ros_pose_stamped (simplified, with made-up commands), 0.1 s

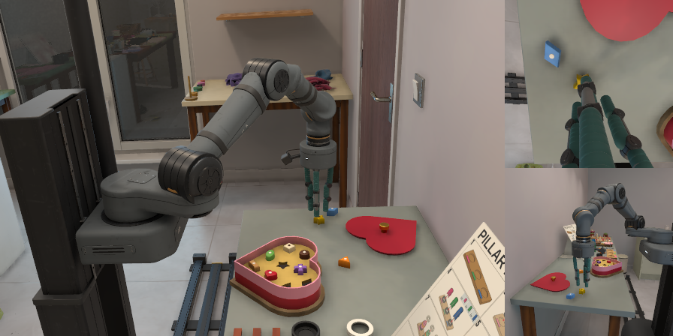R 487 294 53, -1 -1 -100, 76 -65 0, 33. Base. Camera 404 -950 696, -7 92 -38, 100 5 -6
pose: {position: {x: 0.4866, y: 0.2938, z: 0.0532}, orientation: {x: 0.909, y: 0.416, z: -0.008, w: 0.002}}
gripper: {position: 0.0334}
base: {forward: 0.0000, left: 0.0000, turn_left: 0.000}

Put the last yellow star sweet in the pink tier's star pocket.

pose: {position: {x: 0.4894, y: 0.2982, z: 0.0404}, orientation: {x: 0.909, y: 0.416, z: -0.002, w: -0.001}}
base: {forward: 0.0000, left: -0.0002, turn_left: 0.000}
